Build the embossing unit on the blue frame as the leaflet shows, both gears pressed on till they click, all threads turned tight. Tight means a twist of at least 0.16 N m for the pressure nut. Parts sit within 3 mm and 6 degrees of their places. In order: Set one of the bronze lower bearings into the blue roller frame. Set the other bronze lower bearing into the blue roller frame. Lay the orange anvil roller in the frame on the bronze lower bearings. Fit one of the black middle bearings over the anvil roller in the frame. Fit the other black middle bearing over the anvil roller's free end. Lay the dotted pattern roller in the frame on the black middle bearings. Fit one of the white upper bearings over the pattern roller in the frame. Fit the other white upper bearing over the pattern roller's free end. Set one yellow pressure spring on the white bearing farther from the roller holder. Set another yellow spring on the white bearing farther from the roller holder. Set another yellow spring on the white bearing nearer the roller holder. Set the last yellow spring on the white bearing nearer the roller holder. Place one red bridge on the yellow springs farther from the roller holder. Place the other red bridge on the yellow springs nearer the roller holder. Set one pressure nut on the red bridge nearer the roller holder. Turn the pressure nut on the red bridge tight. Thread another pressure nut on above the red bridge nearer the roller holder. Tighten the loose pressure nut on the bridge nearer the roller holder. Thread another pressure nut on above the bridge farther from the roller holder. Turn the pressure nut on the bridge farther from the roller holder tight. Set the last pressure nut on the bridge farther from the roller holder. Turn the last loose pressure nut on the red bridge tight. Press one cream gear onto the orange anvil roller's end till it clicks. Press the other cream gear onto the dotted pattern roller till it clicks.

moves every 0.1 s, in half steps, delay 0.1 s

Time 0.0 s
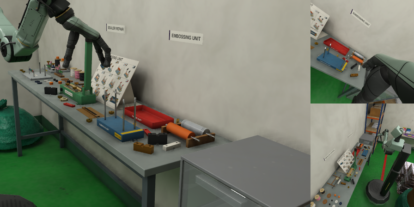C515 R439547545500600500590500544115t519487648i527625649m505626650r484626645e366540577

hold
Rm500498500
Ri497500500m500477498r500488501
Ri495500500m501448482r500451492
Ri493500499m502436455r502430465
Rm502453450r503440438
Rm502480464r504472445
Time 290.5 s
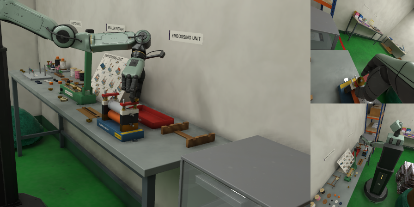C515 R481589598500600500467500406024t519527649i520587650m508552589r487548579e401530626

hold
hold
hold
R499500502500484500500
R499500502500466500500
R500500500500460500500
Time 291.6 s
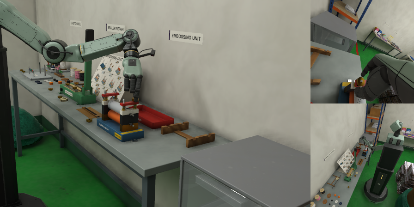C515 R481589598500600501514501401023t519527649i520585650m508552589r487549580e388549625

R498500499498424499500
R500502500501424498500
R500502500503424499500
R500500500503426499500
R500500500501428498500
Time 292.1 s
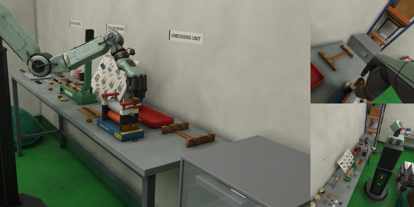C515 R481589598500600500576500435023t519527649i520585650m508552589r487549580e375563619

R498500499501428498500
R499500497502428501500
R502502496502432501500
R502502496503458499500
R501502498
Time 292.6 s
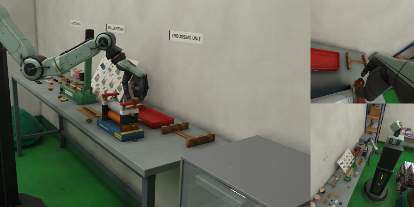C515 R481589598500600499600500498023t519527649i520585650m508552589r487549580e372564610

hold
hold
hold
Rt500503500i500496500
Rt500506500i500493500
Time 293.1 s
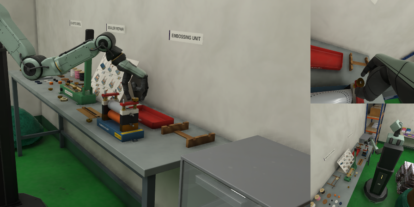C515 R481589598500600500600500504023t519527649i520585650m508552589r487549580e372563609

Rt501509500i501490500
Rt500511500i501489500
R500500500t500499500i500495500
Rt501507498i501493498
R502502501t502522493i503479492m500500497r500500497
